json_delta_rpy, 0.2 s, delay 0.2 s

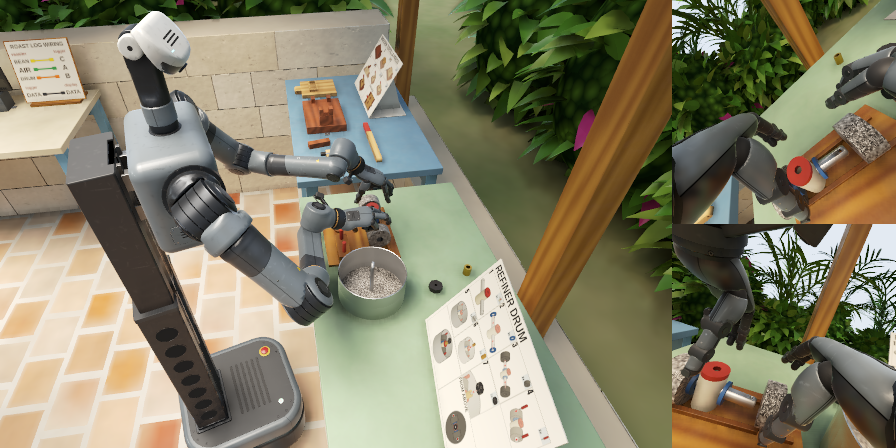R 558 -21 108, 52 18 -84, 82 -38 42, 94, tips 17 -8 123, 29 102 125, 6 102 125, -13 40 66. L 617 79 121, 2 7 -100, -96 27 0, 92, tips 17 8 123, 28 -99 126, 6 -101 125, -13 -40 67. Base. Camera 84 -892 1011, 28 68 -67, 92 -39 -2

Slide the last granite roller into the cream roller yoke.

{"right": {"position": {"x": 11.1, "y": -2.7, "z": -21.6}}, "left": {"position": {"x": 0.1, "y": -0.1, "z": -19.3}, "rotation": {"roll": 0.2, "pitch": -0.4, "yaw": 0.4}, "grip": 0.70, "thumb": {"thumb_x": 0.1, "thumb_y": 1.5, "thumb_z": 0.5}, "index": {"index_x": -0.6, "index_y": 5.4, "index_z": -0.2}, "middle": {"middle_x": 0.0, "middle_y": 0.3, "middle_z": 0.0}}}
